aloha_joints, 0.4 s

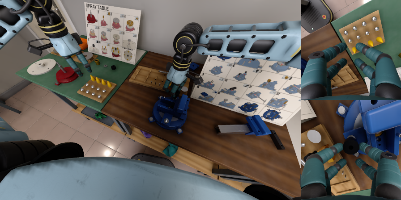R joints 117 21 -110 99 -66 78 102, 435 -33 94, 0 0 -100, -86 51 0, 28, tips 18 -22 131, 19 22 131, -19 17 130, -19 -17 130. L joints 106 77 -81 111 -77 112 89, 399 350 181, 0 0 -100, 62 79 0, 16, tips 19 17 131, 19 -16 131, -19 -16 131, -19 16 131. Torso joints 616. Base. Camera 123 15 454, 55 10 -83, 19 -98 0
[1.852, 1.336, -1.408, 1.933, -1.343, 1.948, 1.552, 0.14, 0.019, 0.017, 0.131, 0.019, -0.016, 0.131, -0.019, -0.016, 0.131, -0.019, 0.016, 0.131, 2.046, 0.367, -1.912, 1.728, -1.153, 1.359, 1.772, 0.25, 0.018, -0.022, 0.131, 0.019, 0.022, 0.131, -0.019, 0.017, 0.130, -0.019, -0.017, 0.130, 0.616, 0.000, 0.000, 0.000]

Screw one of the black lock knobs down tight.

[1.854, 1.334, -1.408, 1.931, -1.342, 1.950, 1.553, 0.14, 0.019, 0.016, 0.131, 0.019, -0.016, 0.131, -0.019, -0.016, 0.131, -0.019, 0.016, 0.131, 2.078, 0.358, -1.951, 1.720, -1.121, 1.334, 1.980, 0.08, 0.018, -0.004, 0.124, 0.019, -0.005, 0.119, -0.019, -0.008, 0.118, -0.019, 0.008, 0.118, 0.615, 0.000, 0.000, 0.000]
